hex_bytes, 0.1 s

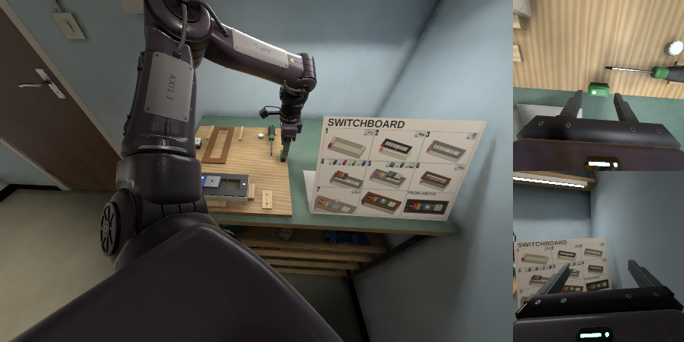R 441 219 79, 36 7 93, 93 -11 -35, 110. L 108 423 515, 0 100 0, 7 0 100, 58. Base. Head 50 47. Camera 1365, 0 73 68, 100 0 0

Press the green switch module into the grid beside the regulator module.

8008008008008008000007F8802857800800800785800800800800800
